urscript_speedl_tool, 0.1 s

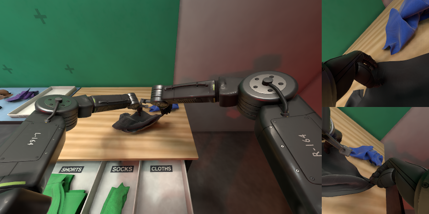R 12 411 440, 0 100 0, 29 0 96, 0, tips 11 36 104, 18 39 105, 2 42 107, -10 38 103, -24 40 92. L -145 521 556, 0 100 0, 0 0 -100, 35, tips 12 -15 105, 17 -62 105, 3 -63 105, -10 -63 102, -23 -65 92. Base. Head 5 40. Camera 683, 0 65 76, 100 0 0

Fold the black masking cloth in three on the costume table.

speedl(in_tool([0.000, 0.000, 0.000, 0.00, 0.00, 0.00]), a=5) # right
rq_move(255) # right
set_thumb([0.000, 0.000, 0.000]) # right
set_index([0.000, 0.000, 0.000]) # right
set_middle([0.000, 0.000, 0.000]) # right
set_ring([0.000, 0.000, 0.000]) # right
set_little([0.000, 0.000, 0.000]) # right
speedl(in_tool([0.000, 0.000, 0.000, 0.00, 0.00, 0.00]), a=5) # left
rq_move(147) # left
set_thumb([0.000, 0.000, 0.000]) # left
set_index([0.000, 0.000, 0.000]) # left
set_middle([0.010, 0.006, 0.009]) # left
set_ring([0.000, 0.000, 0.000]) # left
set_little([0.000, 0.000, 0.000]) # left
set_base([0.000, 0.000, 0.00])
set_head([0.00, 0.00])
